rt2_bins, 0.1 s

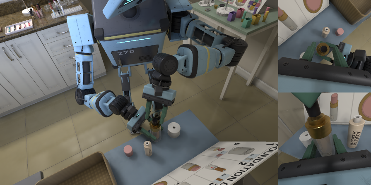R 579 43 45, 63 72 -29, 75 -66 0, 46. L 574 37 153, 46 -28 -84, -52 -85 0, 49. Base. Camera 943 1 708, -68 -1 -74, 10 99 -11

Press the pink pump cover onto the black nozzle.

0 128 128 128 128 128 128 172 133 117 133 129 129 121 125 128 128 128
